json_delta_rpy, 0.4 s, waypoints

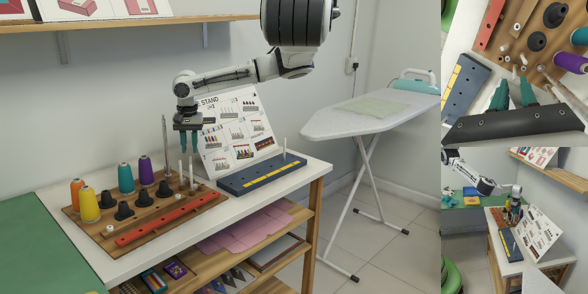R 744 -304 948, 0 0 -100, 93 37 0, 26. Base. Camera 176 641 1396, 40 -84 -38, -91 -42 -2

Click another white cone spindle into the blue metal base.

{"arm": {"position": {"x": 0.2, "y": -0.2, "z": -60.8}}}
